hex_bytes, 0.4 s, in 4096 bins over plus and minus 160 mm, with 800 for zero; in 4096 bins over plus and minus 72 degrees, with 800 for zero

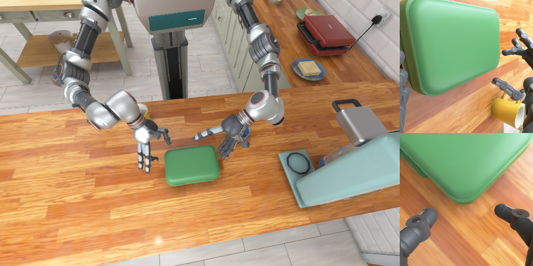R -118 665 305, 44 86 -25, -53 2 -85, 64, tips 0 -42 145, 23 99 133, 0 40 146, -23 99 133. L 72 613 303, -67 67 -32, -71 -70 3, 126, tips 0 76 145, 23 -74 147, 0 -74 147, -23 -74 147. Base. Camera 742, 4 86 50, 100 -5 0

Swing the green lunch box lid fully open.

7F37CF9997E080083A7DA80080080080080080080080080080080080078E718949800800800000800800800800800800800800800800800800800800800
